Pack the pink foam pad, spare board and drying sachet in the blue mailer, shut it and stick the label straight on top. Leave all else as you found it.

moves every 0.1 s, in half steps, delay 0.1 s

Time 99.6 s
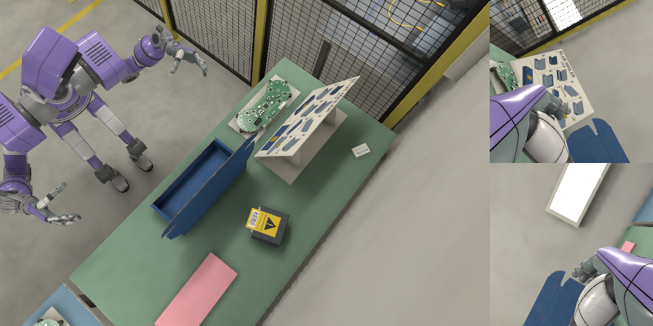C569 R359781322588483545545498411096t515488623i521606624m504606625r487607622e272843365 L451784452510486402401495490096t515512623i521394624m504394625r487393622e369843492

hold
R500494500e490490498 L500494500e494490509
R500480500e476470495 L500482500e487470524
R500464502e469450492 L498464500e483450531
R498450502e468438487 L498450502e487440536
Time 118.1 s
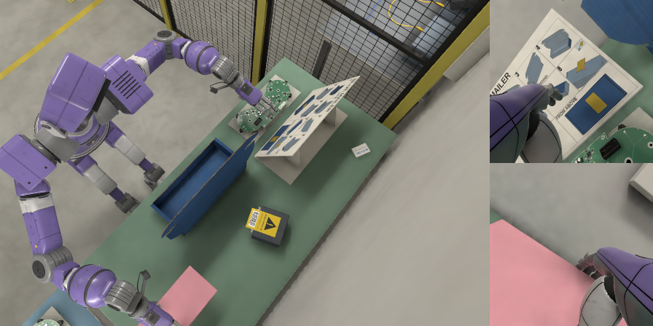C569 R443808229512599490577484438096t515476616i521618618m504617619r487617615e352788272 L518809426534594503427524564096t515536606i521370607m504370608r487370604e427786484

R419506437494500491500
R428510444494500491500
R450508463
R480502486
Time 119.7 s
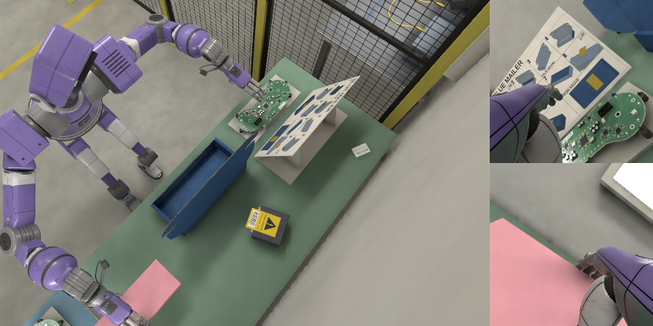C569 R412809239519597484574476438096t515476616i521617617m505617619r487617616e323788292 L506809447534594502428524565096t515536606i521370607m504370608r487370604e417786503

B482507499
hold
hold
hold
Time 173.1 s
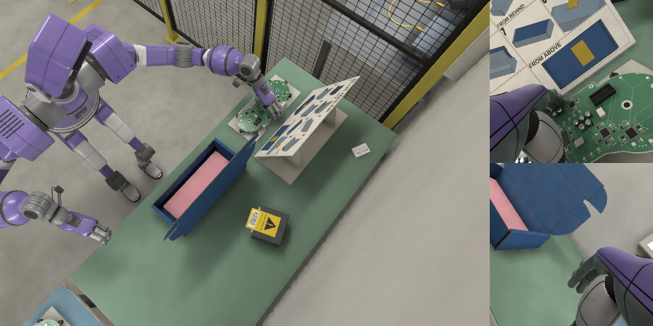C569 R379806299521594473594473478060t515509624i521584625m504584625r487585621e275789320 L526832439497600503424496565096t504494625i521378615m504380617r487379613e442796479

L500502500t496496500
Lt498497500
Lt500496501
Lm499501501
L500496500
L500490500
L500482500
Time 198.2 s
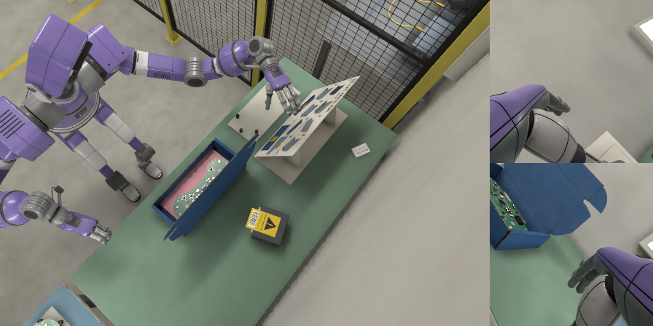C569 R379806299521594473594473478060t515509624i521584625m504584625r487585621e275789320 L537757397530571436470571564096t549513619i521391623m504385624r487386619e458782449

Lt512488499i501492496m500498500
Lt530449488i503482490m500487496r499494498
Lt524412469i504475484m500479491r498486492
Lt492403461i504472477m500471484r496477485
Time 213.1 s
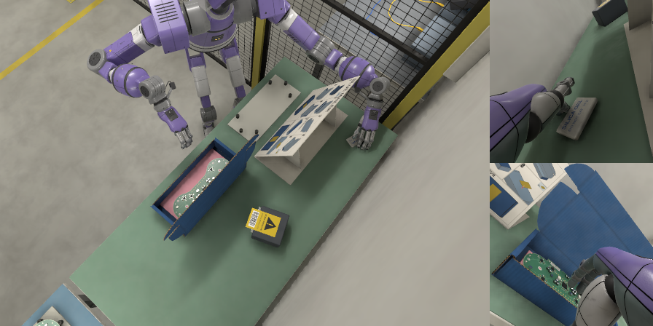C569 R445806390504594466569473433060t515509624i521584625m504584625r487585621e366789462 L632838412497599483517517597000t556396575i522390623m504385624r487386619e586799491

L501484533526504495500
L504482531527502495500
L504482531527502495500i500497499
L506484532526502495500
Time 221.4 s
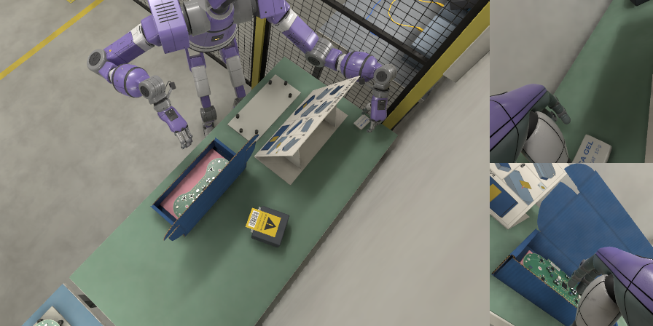C569 R445806390504594466569473433060t515509624i521584625m504584625r487585621e366789462 L636828421492600499486500599046t516497624i515415620m506456574r490460567e584801488

L500506512496462509500t499497494
L500506512496462509500t500498499i500503499r500500499
L500506512496462509500t498498497i499500500
L498510512496466509500t500499498
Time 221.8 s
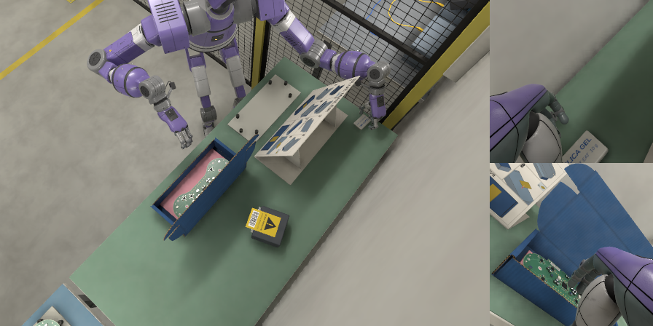C569 R445806390504594466569473433060t515509624i521584625m504584625r487585621e366789462 L635829423486599493460501591038t515490615i515417614m506456574r490460566e580807491

L498514510498472508500i500499500
L499524504499484504500
L500530502
L500534500
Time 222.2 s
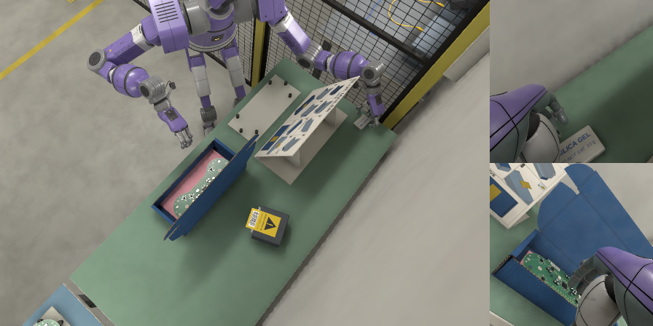C569 R445806390504594466569473433060t515509624i521584625m504584625r487585621e366789462 L635832425483598488442500582037t515489613i515417614m506456574r490460566e576811493

L500532500
L500520500
hold
hold
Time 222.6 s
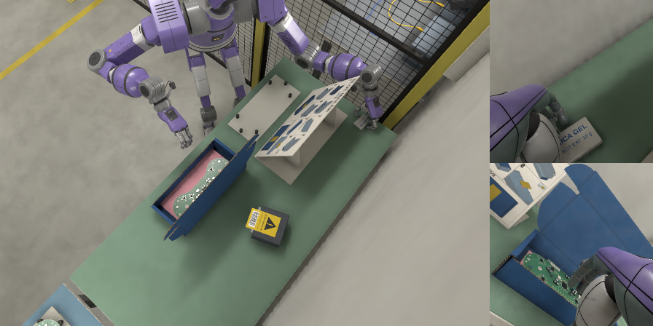C569 R445806390504594466569473433060t515509624i521584625m504584625r487585621e366789462 L635837425483598488442500582037t516489613i515417614m506456574r490460566e575812493

Lt499498496i500503496
Lt500495494i501505493
hold
Lt501496497i501504497
L500500500t501495499i501504500
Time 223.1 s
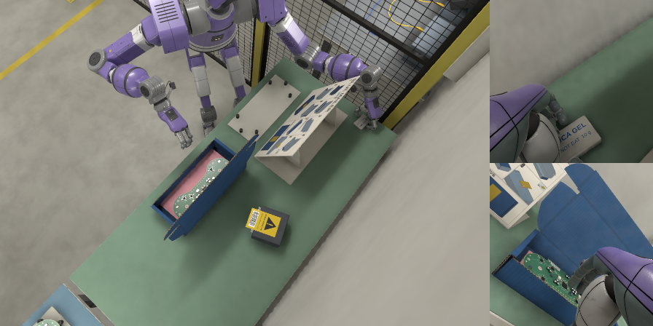C569 R445806390504594466569473433060t515509624i521584625m504584625r487585621e366789462 L635838425483598488442500582031t515485608i516422608m506456574r490460566e575812493

Lt501495499i501505500
Lt500495500i500505500
Lt500499500i500501500
Lt500497499i500503499m500500497r500500498
Lr500500497
Lt500496499i500504499m500500497
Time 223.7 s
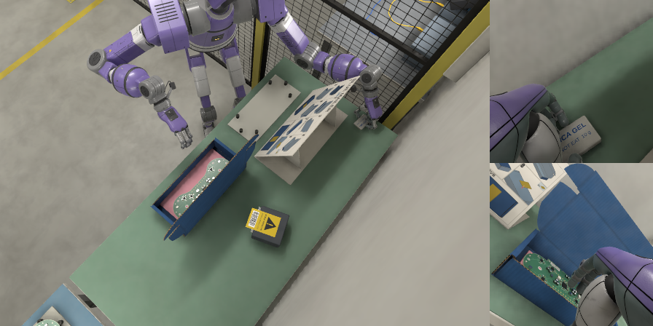C569 R445806390504594466569473433060t515509624i521584625m504584625r487585621e366789462 L635837425483598488442500582026t516481607i516426608m506456573r490460565e575812494

Lm500500497r500500497
Lm500500497r500500497
Lm500500497
Lm500500497r500499497
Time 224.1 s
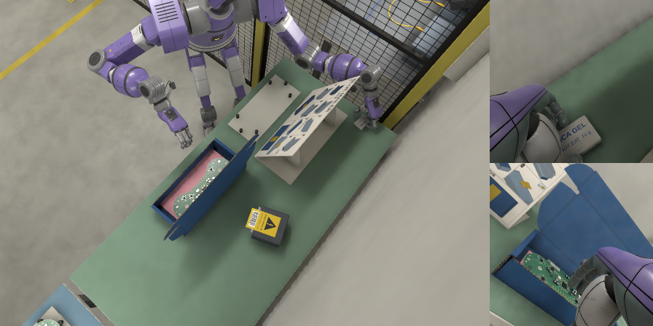C569 R445806390504594466569473433060t515509624i521584625m504584625r487585621e366789462 L635837425483598488442500582025t516481607i516426607m506456569r490460561e575812494

hold
L500500500m500500497
L500494500r500499499
L500488500
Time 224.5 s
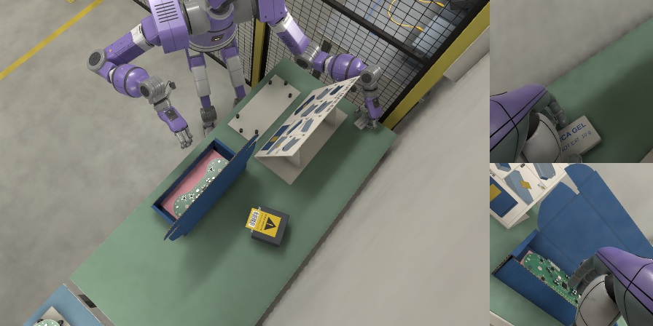C569 R445806390504594466569473433060t515509624i521584625m504584625r487585621e366789462 L635837425483598488442500582025t516481607i516426607m506456566r490459558e575812494

L503480495500506498500
L508474491499514496500
L515472487500524492500
L522472482498530487500
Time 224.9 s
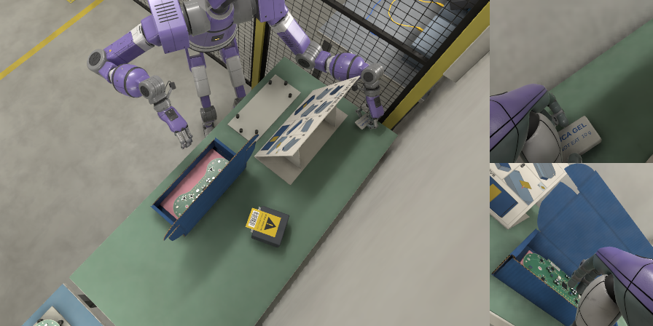C569 R445806390504594466569473433060t515509624i521584625m504584625r487585621e366789462 L636834424484598489446501584025t516481607i516426608m506456564r490458558e577810493

L525470478499534485500
L523470478499534485500
L523470478499536485500
L523470478499536485500
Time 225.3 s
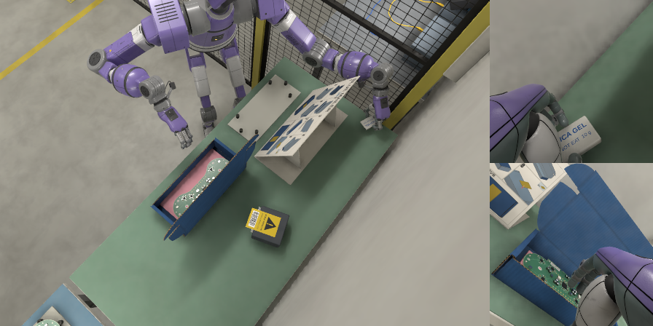C569 R445806390504594466569473433060t515509624i521584625m504584625r487585621e366789462 L641828420491599491467505594025t516481607i516426608m506456564r490458558e583802489

L523470478497536485500
L520472480499532485500
L515482489500520492500
L505492495499508496500
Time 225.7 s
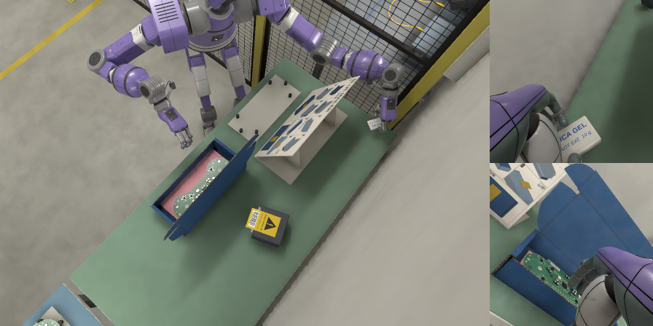C569 R445806390504594466569473433060t515509624i521584625m504584625r487585621e366789462 L645822416499600492492508599025t516481607i516426608m506456564r490458558e588791484

hold
L500500500
L500496500
L497474493494500501500
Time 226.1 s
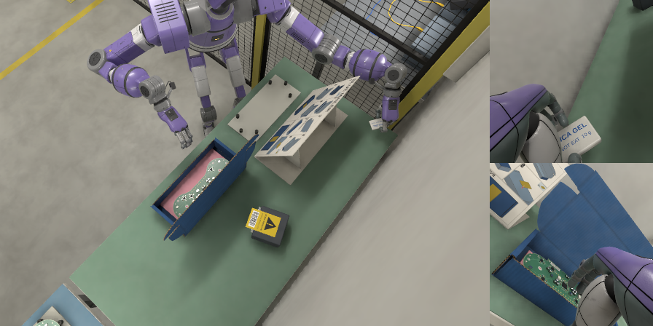C569 R445806390504594466569473433060t515509624i521584625m504584625r487585621e366789462 L646821415500600491496509600025t516481607i516426608m506456564r490458558e589789484

L494448489486500499500
L493432484484500499500
L493434484484500501500
L493432484484500501500
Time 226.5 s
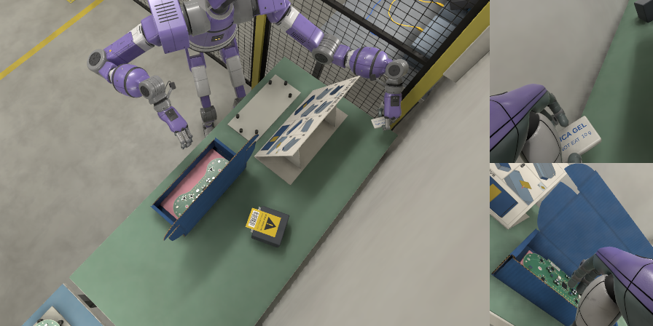C569 R445806390504594466569473433060t515509624i521584625m504584625r487585621e366789462 L645812413501599484496516599025t516481607i516426608m506456564r490458558e589789484

L493434484482500500500e497494487
L491432484482500498500
L491434484484500499500
L493434484484500501500
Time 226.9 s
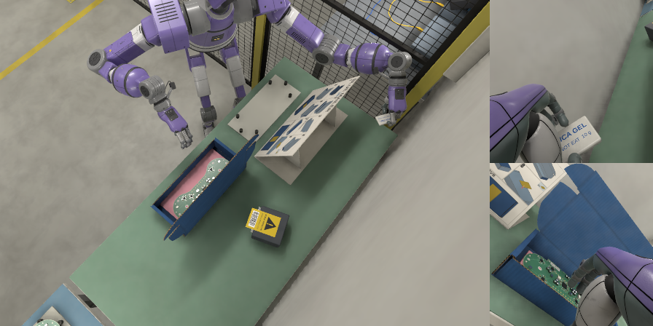C569 R445806390504594466569473433060t515509624i521584625m504584625r487585621e366789462 L644798409501596472496528596025t516481607i516426608m506456564r490458558e589788481

L493432484482500500500
L493434484482500500500
L493436484484500499500
L496460489490500500500
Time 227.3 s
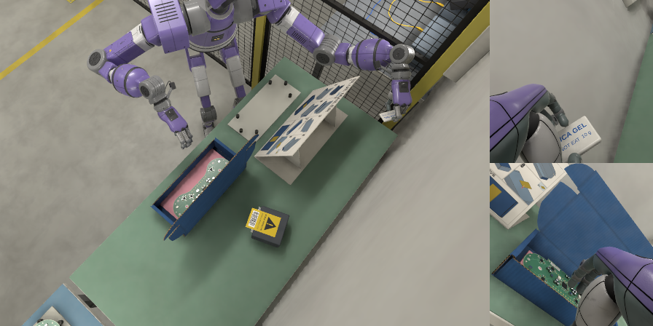C569 R445806390504594466569473433060t515509624i521584625m504584625r487585621e366789462 L642784405501592460496540592025t516481607i516426608m506456564r490458558e589785479

hold
L500500500
hold
R500498500 L500498500
R500488500e498490500 L500488500e503490505
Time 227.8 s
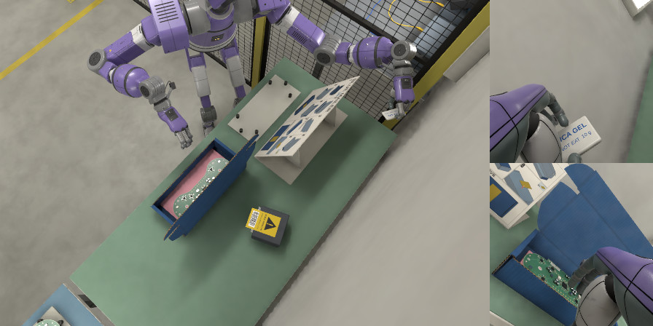C569 R445806390504594466569473433060t515509624i521584625m504584625r487585621e366789462 L642779404501590456496544590025t516481607i516426608m506456564r490458558e589784478

R500472500498500500500e498472500 L500470500498500500500e505472513
R500454500e498456500 L500452502e508452520
R500444500e496446497 L500440502e508440520
R500442500e497444495 L500442500e505438515
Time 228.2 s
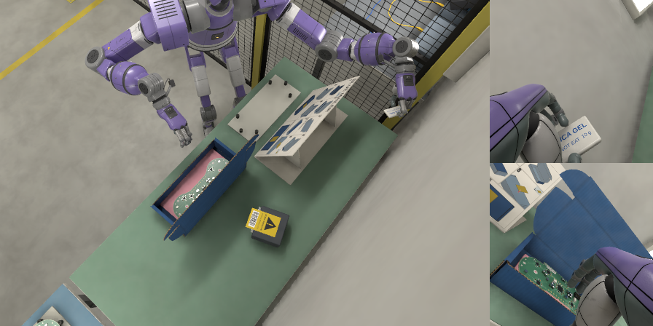C569 R445800390504594465569472433060t515509624i521584625m504584625r487585621e366784461 L642773404502589455496545589025t516481607i516426608m506456564r490458558e590778480

R500450500500500500500e498448500 L500450500e502442513
R500454500e498448502 L500454500e500444512
R500460500e498450502 L500458500e498446512
R500464500e497452504 L500466500e496448511
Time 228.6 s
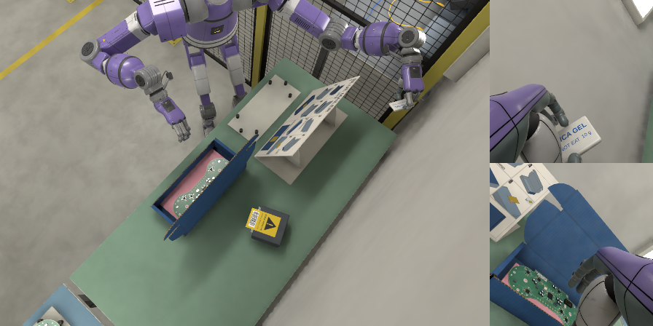C569 R445789390504593465569472434060t515509624i521584625m504584625r487585621e365772461 L642762404502589455496545589025t516481607i516426608m506456564r490458558e591766483

R500478500502500500500e500458508 L500482500e493452513
R500494500e501472506 L500498498502500498500e496470511
L500510498
hold
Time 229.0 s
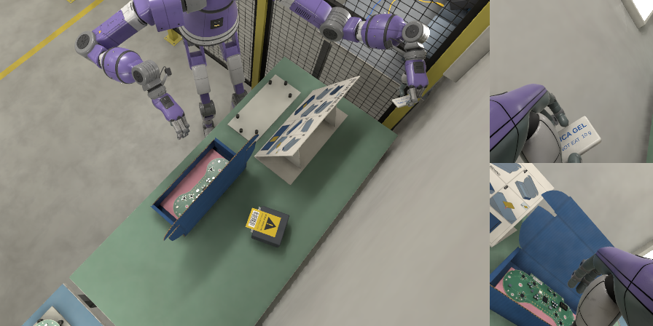C569 R445784390504594465569472433060t515509624i521584625m504584625r487585621e365764462 L642757404502590456496544589025t516481607i516426608m506456564r490458558e590756486

hold
hold
hold
B500498501
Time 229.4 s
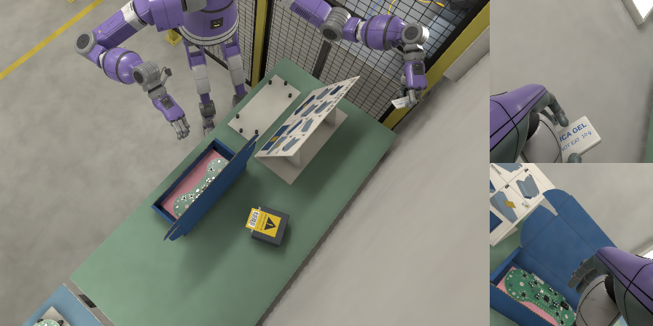C569 R445784390504594466569473433060t515509624i521584625m504584625r487585621e365764462 L642758404502590456496544590025t516481607i516426608m506456564r490458558e590757486

B500496502
B500494503
B500491505
B500489507
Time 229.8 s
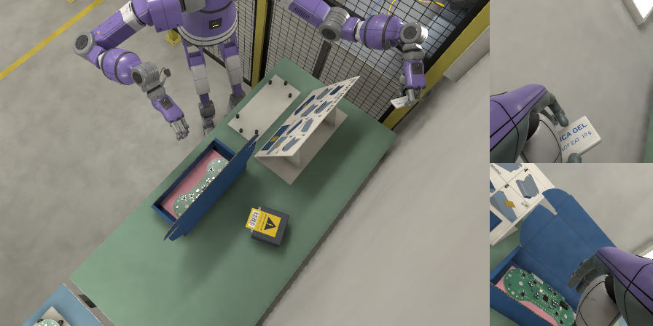C569 R445784390504594466570473434060t515509624i521584625m504584625r487585621e364764461 L641758404502590456496544590025t516481607i516426608m506456564r490458558e589757486

B499486508
R498500500 B499483509
B500481511
B500479513
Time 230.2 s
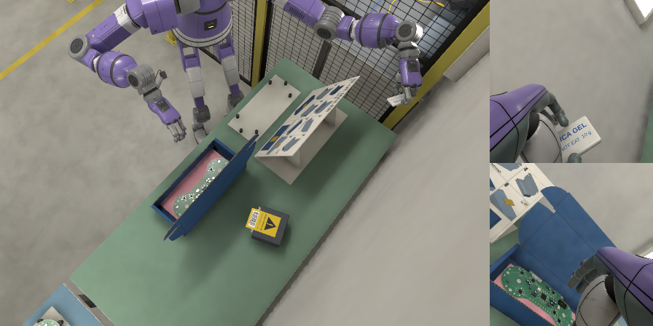C569 R442784387505594466571473435060t515509624i521584625m504584625r487585621e360764457 L638758406503590456494544590025t516481607i516426608m506456564r490458558e584757487

B500476514
B499474515
B500472516
B500471517
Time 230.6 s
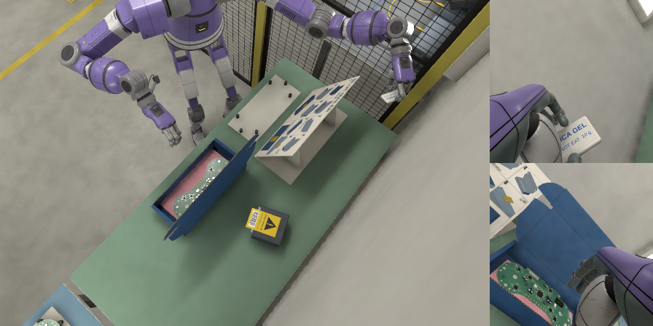C569 R438784383507594466574473438060t515509624i521584625m504584625r487585621e353764450 L632758410505590457490544589025t516481607i516426608m506456564r490458558e576757488

B500469518
B499466519
B499465520
B500464521
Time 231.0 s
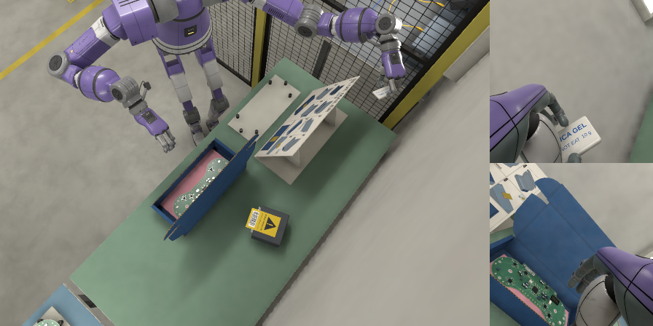C569 R432784377508594466577473442060t515509624i521584625m504584625r487585621e345764439 L625758414507590457485544589025t516481607i516426608m506456564r490458558e565757489

B500462522
B500461522
B500460523
B500460523
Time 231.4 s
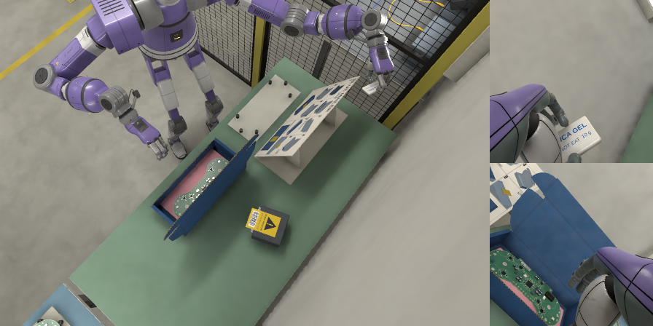C569 R426784369510594467580473447060t515509624i521584625m504584625r487585621e335764426 L617758419510590457480544588025t516481607i516426608m506456564r490458558e552757490

B500458524
B499458524
B499458524
B500458524
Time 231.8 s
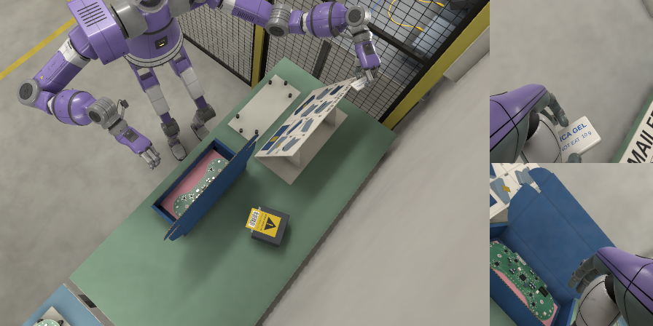C569 R420784360513594468584473453060t515509624i521584625m504584625r487585621e326764411 L607758423513590458474544586025t516481607i516426608m506456564r490458558e538757489

B500457524
B500458524
Lt499496499i501505498m500499500 B500458525
B500458525
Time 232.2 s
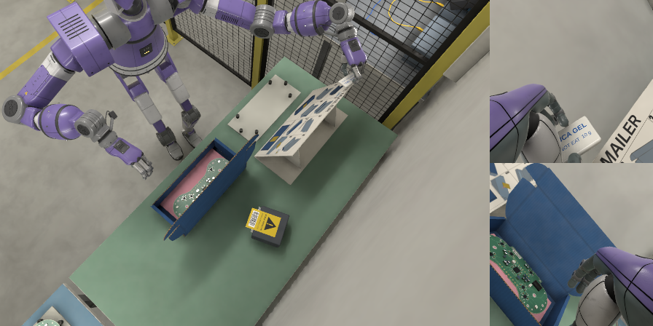C569 R414784351515594469587473459060t515509624i521584625m504584625r487585621e317764396 L596758426516590459468544584025t516481607i516426608m506456564r490458558e523757488

B500459524
B500459523
B500461522
B499462522
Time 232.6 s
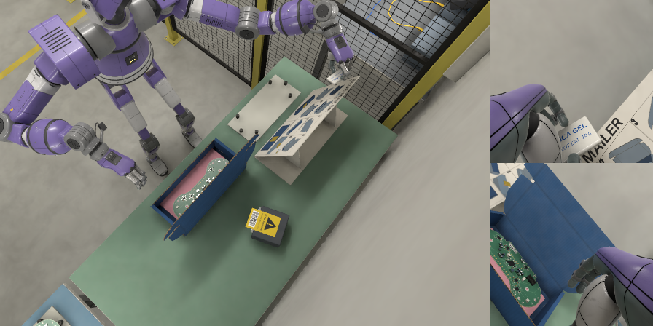C569 R410784342517594470590473465060t515509624i521584625m504584625r487585621e309764379 L586758429519590460462544582026t515481607i517426607m506455564r490458558e509757486

B499463521
B500464521
B500466519
B500467519
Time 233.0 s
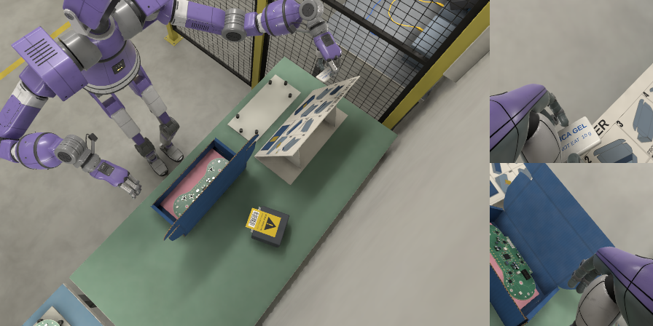C569 R406784333519594471591472470060t515509624i521584625m504584625r487585621e303764364 L577758431521590462457544579026t515481607i517426607m506455564r490458558e496757483

B499469518
B500472516
B500474515
B500476514
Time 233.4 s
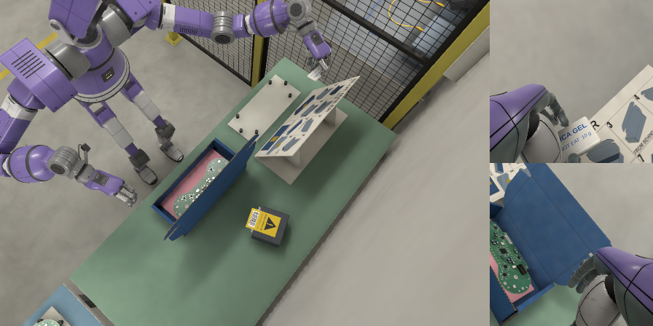C569 R403784326520594472593472475060t515509624i521584625m504584625r487585621e299764352 L569758432523590463454544577026t515481607i517426607m506455564r490458558e485757480

B499478513
B499480511
B500483510
B500485509
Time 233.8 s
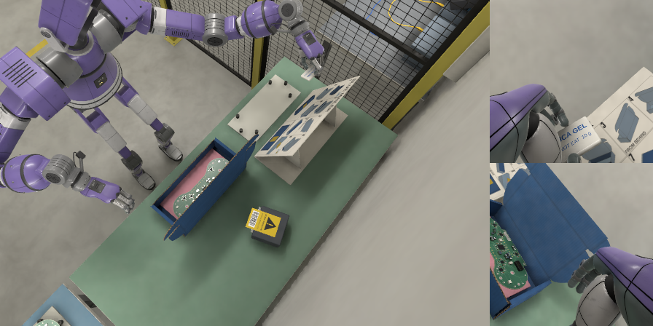C569 R402784321521594473594472478060t515509624i521584625m504584625r487585621e297764342 L563758433524590464451544575026t515481607i517426607m506455564r490458558e478757477

B500488507
B500490505
B500493504
B500496503
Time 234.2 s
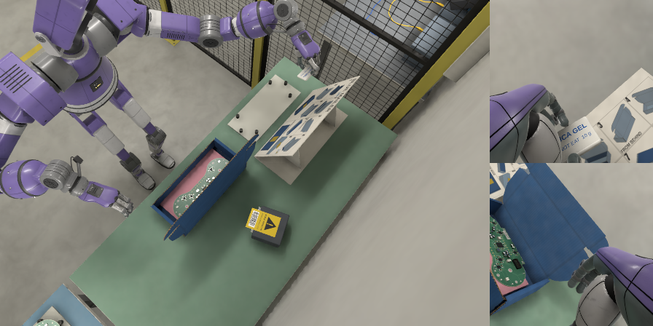C569 R401784318522594473594472480060t515509624i521584625m504584625r487585621e295764337 L561758433525590464449544574026t515481607i517426607m506455564r490458558e474757476

hold
hold
hold
hold
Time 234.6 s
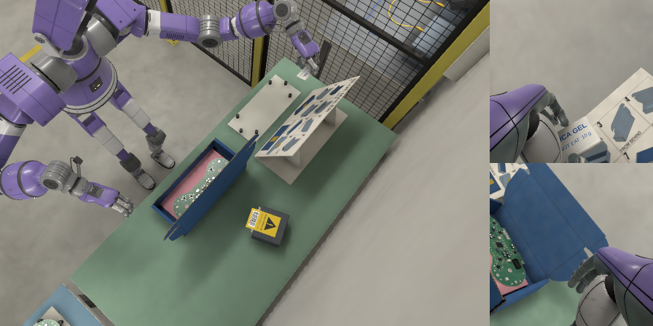C569 R401784318522594473594472480060t515509624i521584625m504584625r487585621e295764336 L560758434525590464449544574026t515481607i517426607m506455564r490458558e473757475

hold
L463518480502502502500
L426538461503504507500
L406550450504506509500t501496499i500504499
L408544451504506509500
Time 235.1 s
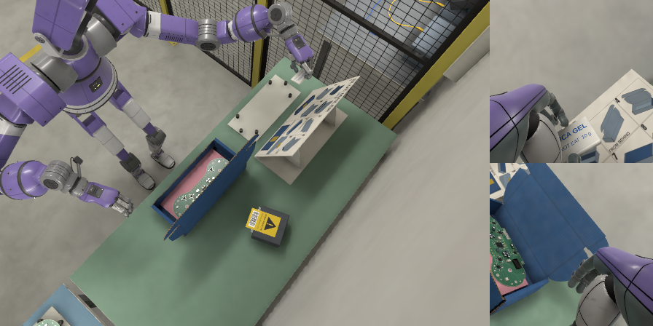C569 R401784318522594473594473480060t515509624i521584625m504584625r487585621e295764336 L553762430523591465449542575026t515481607i517426607m506455564r490458558e470764476

L406546450504506509500
L406546448504506509500
L406548448504506509500
L407546446502506509500e457554489
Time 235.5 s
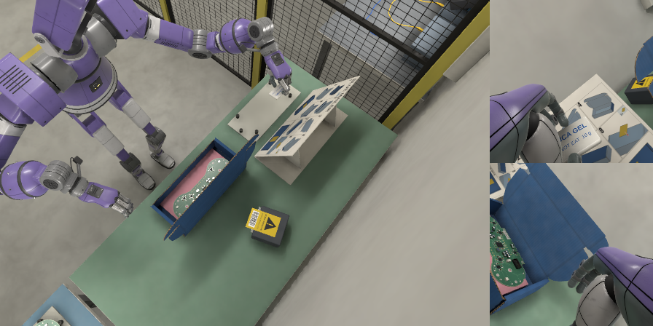C569 R401784318522594473594473480060t515509624i521584625m504584625r487585621e295764336 L534771420517593467450537578026t516481607i516426608m506455564r490458558e461778478

L409546445502506509500e458548485
L410546443504506511500e458544483
L414544442504506509500
L416546440504506509500
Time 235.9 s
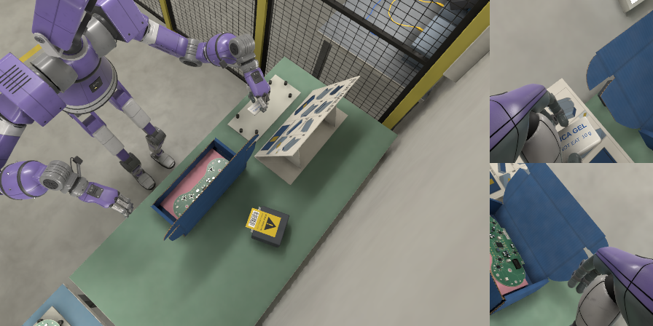C569 R401784318522594473594472480060t515509624i521584625m504584625r487585621e295764336 L515780409510595469450532581026t516481607i516426608m506455564r490458558e452789475

L419546437504506509500
L420548433504506509500
L426548430504506509500
L428550424504506509500e464526458
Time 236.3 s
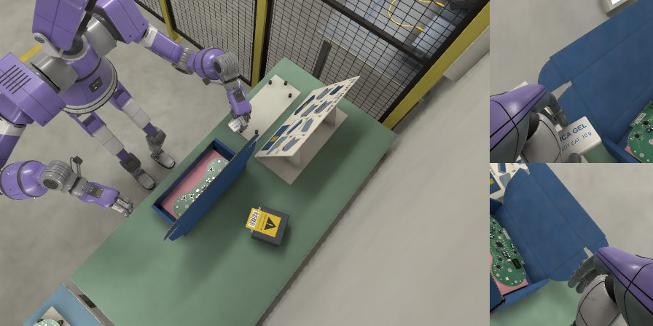C569 R401784318522594473594473480060t515509624i521584625m504584625r487585621e295764336 L498790396504596472452526584026t516481607i516426608m506455564r490458558e445795471

L434550421502506509500e465522452
L439552420502506509500e467518452
L445552417505506507500e474510456
L450552414505504507500e491500465
